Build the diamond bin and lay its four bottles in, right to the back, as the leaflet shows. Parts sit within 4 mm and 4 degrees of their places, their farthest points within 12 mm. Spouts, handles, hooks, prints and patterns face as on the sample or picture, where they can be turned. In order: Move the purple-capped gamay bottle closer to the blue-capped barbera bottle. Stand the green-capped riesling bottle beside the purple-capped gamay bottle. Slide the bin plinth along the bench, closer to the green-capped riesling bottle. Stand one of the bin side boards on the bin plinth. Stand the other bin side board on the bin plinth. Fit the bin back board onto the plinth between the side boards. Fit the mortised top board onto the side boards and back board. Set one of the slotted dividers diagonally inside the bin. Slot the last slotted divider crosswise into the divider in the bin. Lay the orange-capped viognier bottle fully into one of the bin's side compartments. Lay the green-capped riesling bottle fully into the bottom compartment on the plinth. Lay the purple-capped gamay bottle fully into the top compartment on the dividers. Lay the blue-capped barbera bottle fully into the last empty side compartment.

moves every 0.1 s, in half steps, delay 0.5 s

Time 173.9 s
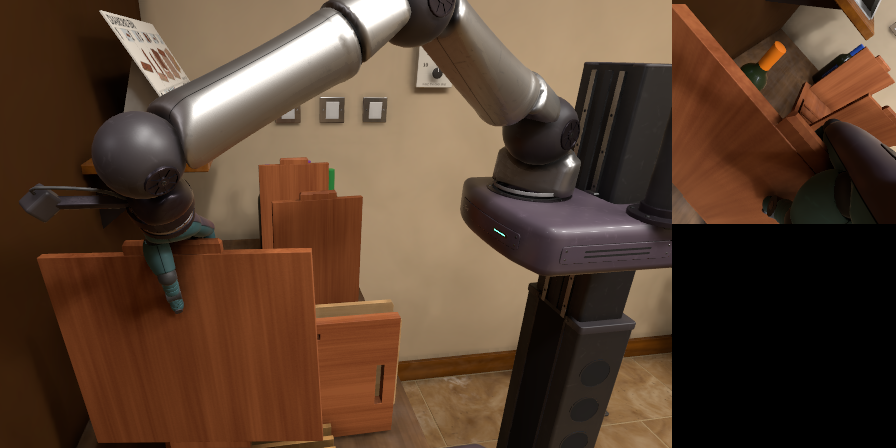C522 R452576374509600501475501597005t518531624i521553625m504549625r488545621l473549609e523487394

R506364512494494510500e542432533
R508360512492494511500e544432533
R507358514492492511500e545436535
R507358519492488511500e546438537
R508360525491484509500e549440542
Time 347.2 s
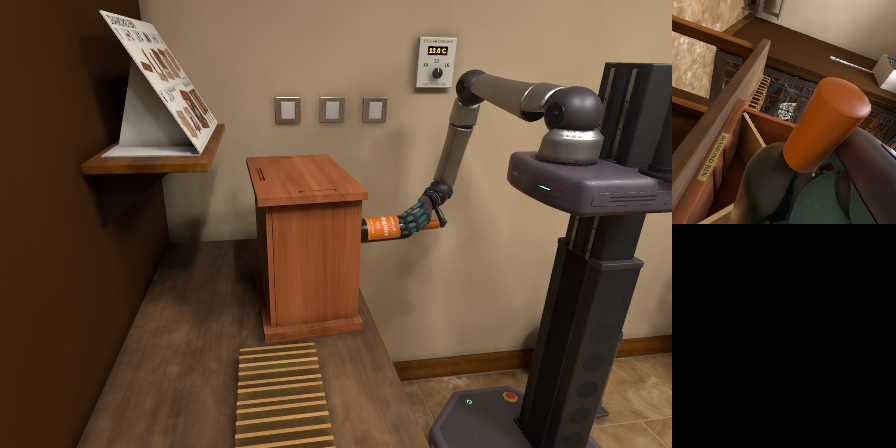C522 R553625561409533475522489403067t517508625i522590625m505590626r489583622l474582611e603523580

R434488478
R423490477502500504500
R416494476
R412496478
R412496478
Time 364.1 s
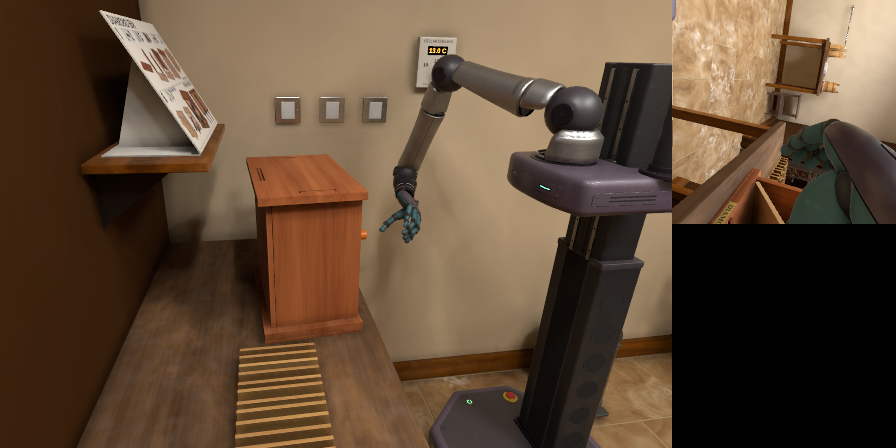C522 R549626549440560447566500425081t515498624i521595626m504595626r487595622l473596607e581513566

R512488492530462505500t500499500i500501500m500502500r500501500l500501500
R511488494529462508500
R508488498526462511500t500499500r500501500
R506490499525460514500
R504490503524460517500r500501500
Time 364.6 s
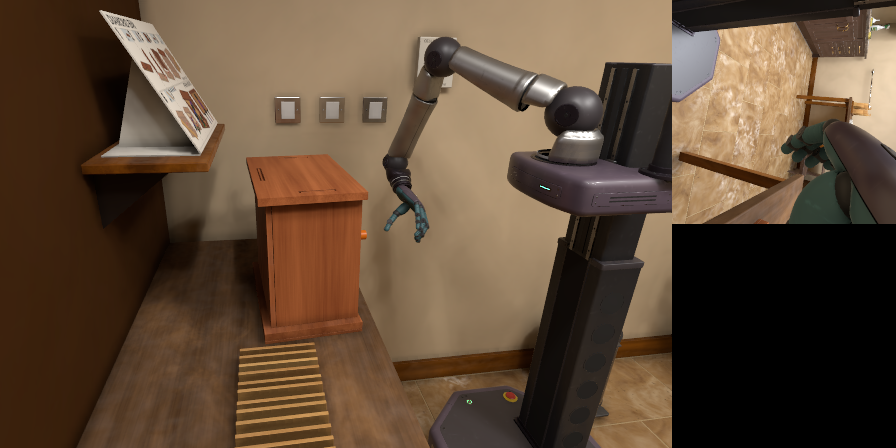C522 R554623546459573446585510449085t515497624i521597626m504596626r487597622l472598606e572503554

R502492504525462518500l500501499
R500492504524462521500t500499500i500501500m500501500l500502499
R500492504524462521500l500502499
R501490506524462521500r500501500
R501490506524462519500
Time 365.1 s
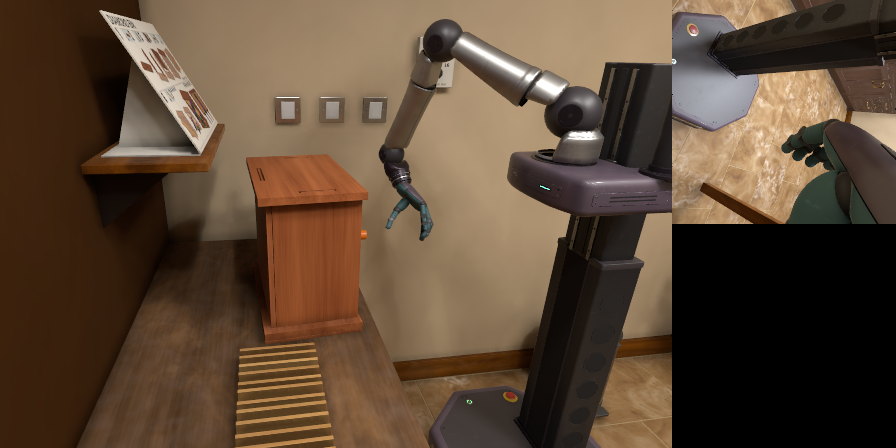C522 R556622545468582452595526481087t515495624i521598626m504598626r487598622l472598606e568492540

R502490508524462519500m500501500
R501492506524462519500
R501492506524462521500t500499500i500501500l500502499
R501492506524462521500
R503492505524464521500m500501500r500501500
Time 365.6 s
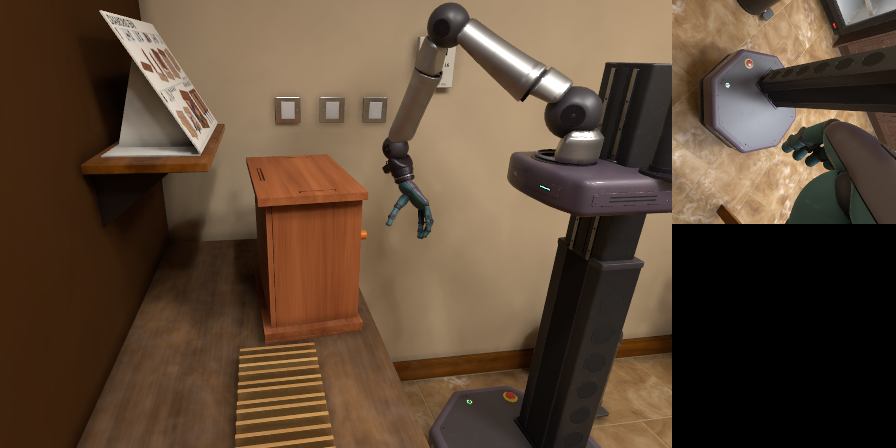C522 R555620547468585457591539510089t515494624i521599626m504599626r487599622l473598606e569485534

R501492506524464521500
R503492505524462519500
R501492506524462519500
R501492506524462519500t500499500i500501500m500501500r500501500l499501499
R502492508523462522500
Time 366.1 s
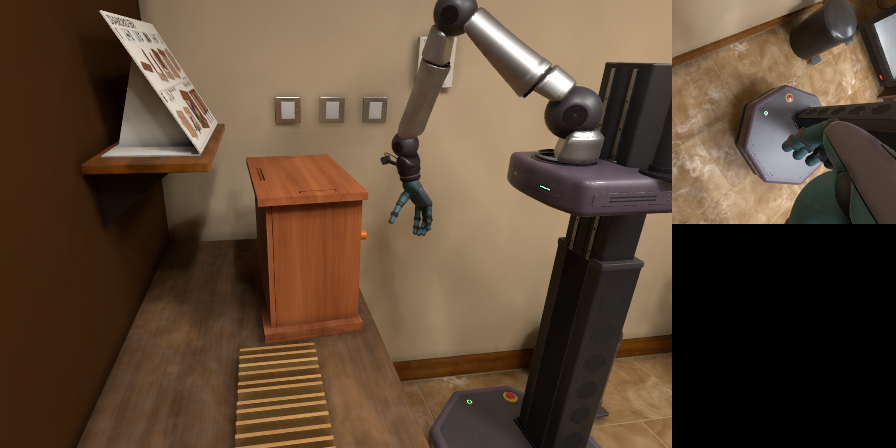C522 R555619549467587463578547541091t515494624i521600626m504599626r487600622l473599605e570479527

R502492508523462522500
R502492508523462522500
R501492506524464521500
R499492507524462519500
R496490509524462519500r501501500l499504498
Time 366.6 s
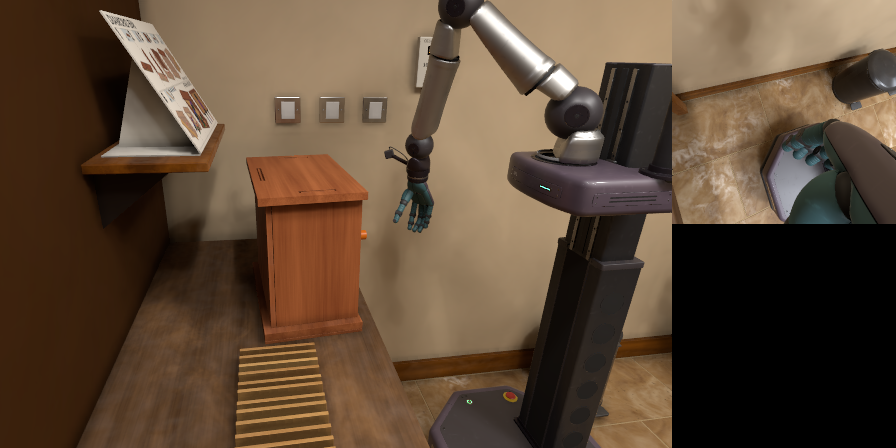C522 R555617550464588468556548568093t515493624i522601626m504601626r487601622l473599605e571475522

R489486517521460518500
R484484522521460518500e497508511
R475480526520460517500
R468476530519458515500i499501500m500501500
R459472535518458513500
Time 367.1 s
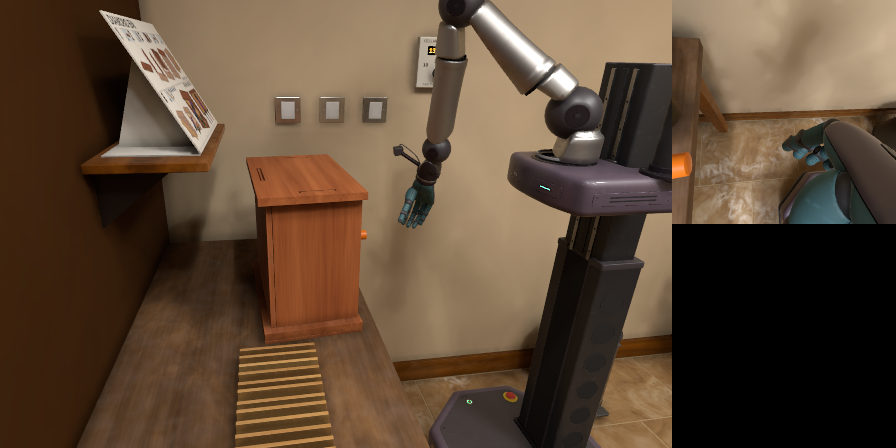C522 R554616552458587472523540589094t515492624i522601626m504601626r487601622l473598606e571475521

R453468540518456513500l500502499
R444464545517456511500
R437462548518454509500t500499500r500501500l500502499
R429458555517454507500
R424454557516454505500e536488544
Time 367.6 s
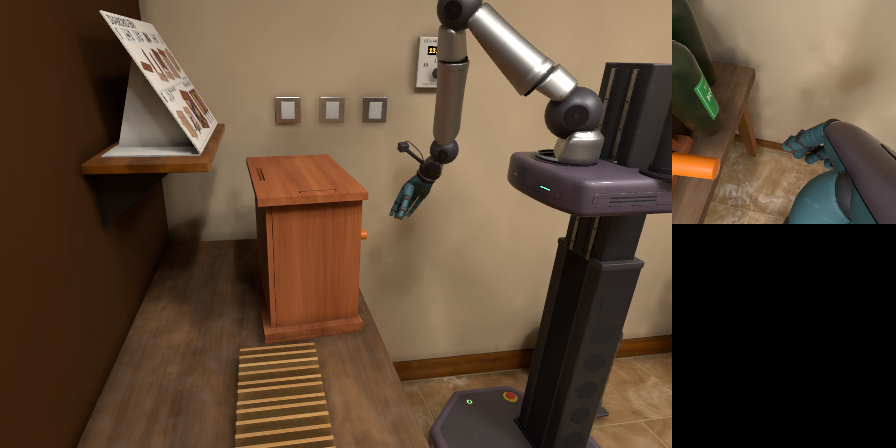C522 R549612557457586472494528596094t515492624i521601626m504601626r488602622l472599605e571476524

R419450560513454504500e540490551
R416450564513454504500
R414448565515454503500
R414448565515454503500
R416448564515454503500e520518544
